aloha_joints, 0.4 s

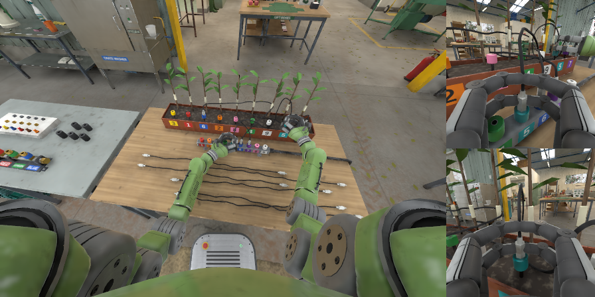R joints 30 4 34 49 112 -52 7, 707 -356 955, 97 25 7, 25 -97 -2, 0, tips 19 -6 132, 18 4 132, -18 10 130, -18 -12 130. L joints -13 -6 25 64 112 -38 -3, 621 -60 891, 71 -70 2, -70 -71 2, 0, tips 18 8 130, 18 -2 130, -18 -8 129, -18 14 129. Torso joints 684. Base. Head 0 55. Camera 100 0 1521, 58 0 -82, 0 -100 0
[-0.221, -0.102, 0.439, 1.118, 1.961, -0.662, -0.056, 0.00, 0.018, 0.008, 0.130, 0.018, -0.002, 0.130, -0.018, -0.008, 0.129, -0.018, 0.014, 0.129, 0.518, 0.061, 0.594, 0.861, 1.958, -0.905, 0.115, 0.00, 0.019, -0.006, 0.132, 0.018, 0.004, 0.132, -0.018, 0.010, 0.130, -0.018, -0.012, 0.130, 0.684, 0.000, 0.000, 0.000, 0.001, 0.958]

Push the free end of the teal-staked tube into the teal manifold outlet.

[-0.220, -0.132, 0.473, 1.138, 1.909, -0.655, -0.003, 0.00, 0.018, -0.017, 0.108, 0.018, 0.033, 0.092, -0.018, 0.025, 0.097, -0.018, -0.021, 0.098, 0.518, 0.041, 0.619, 0.879, 1.933, -0.901, 0.146, 0.00, 0.018, 0.020, 0.106, 0.018, -0.032, 0.090, -0.018, -0.027, 0.094, -0.018, 0.025, 0.096, 0.684, 0.000, 0.000, 0.000, 0.001, 0.959]
